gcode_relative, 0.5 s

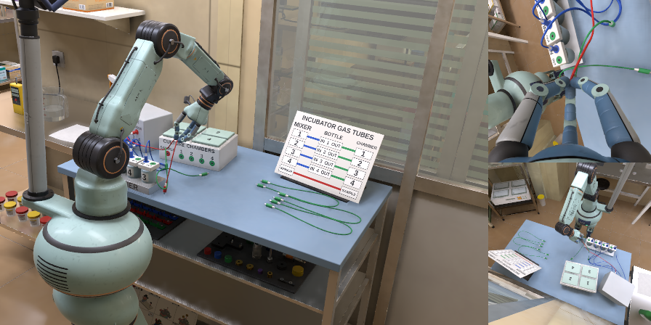R 426 46 199, -34 45 -83, 50 -66 -56, 1, tips 0 -8 149, 7 6 148, -6 5 147. Base. Camera -963 -969 897, 80 43 -42, 49 -87 5

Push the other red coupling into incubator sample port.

G91 G1 X3.8 Y-0.5 Z2.8 A-1.0 B-0.6 C4.0 S0.0
